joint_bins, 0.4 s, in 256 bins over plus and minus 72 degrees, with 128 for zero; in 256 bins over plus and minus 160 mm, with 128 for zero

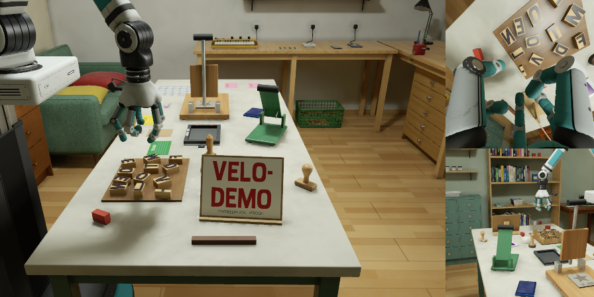R joints 24 23 121 0 36 -28, 464 -181 188, 0 0 -100, 100 7 0, 48, tips 0 -53 146, 25 -8 109, 13 18 146, -13 17 146, -25 -8 108. Torso joints 766. Base. Camera 688 -1095 558, -2 91 -40, 100 2 0

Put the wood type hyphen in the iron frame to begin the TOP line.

126 145 118 128 121 131 78 128 128 128 128 128 128 128 128 128 128 128 128 128 128 128 128 128 128 128
